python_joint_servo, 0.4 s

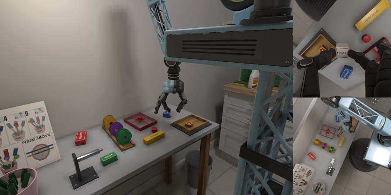R joints 0 60 -12 136 -33 -18 -16, 430 -78 147, 1 0 -100, 74 68 0, 29, tips 0 -28 176, 30 95 176, 0 24 178, -30 95 176. Torso joints 821. Camera -184 576 546, 75 -57 -34, -62 -78 -5
arm.servo_j([-0.005, 1.048, -0.201, 2.367, -0.577, -0.320, -0.284])
arm.gripper.move(0.029)
arm.move_thumb(0.000, -0.028, 0.176)
arm.move_index(0.030, 0.095, 0.176)
arm.move_middle(0.000, 0.024, 0.178)
arm.move_ring(-0.030, 0.095, 0.176)
torso.move(0.821)

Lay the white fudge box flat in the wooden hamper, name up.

arm.servo_j([0.165, 1.081, -0.181, 2.340, -0.527, -0.318, -0.177])
arm.gripper.move(0.015)
arm.move_thumb(0.000, -0.021, 0.174)
arm.move_middle(0.000, 0.013, 0.174)
arm.move_ring(-0.030, 0.094, 0.176)
